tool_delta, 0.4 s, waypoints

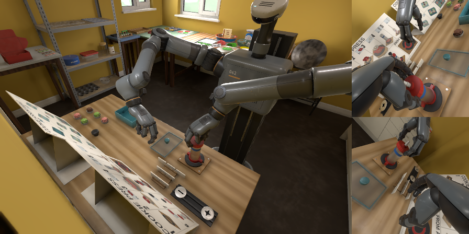R -120 511 517, -14 98 -16, 78 1 -63, 60, tips 17 9 124, 27 85 125, 6 85 124, -13 40 67. L 100 515 496, 1 100 -1, 91 0 41, 50, tips 17 -12 124, 26 -79 125, 6 -79 124, -13 -42 57. Base. Camera 647, 1 62 79, 100 -2 0

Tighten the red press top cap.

R500500501501500500501t500500500i500500500m500501500r500500500 L498499500501501548485t501480497i499510499m500511498r500501500 B500500500
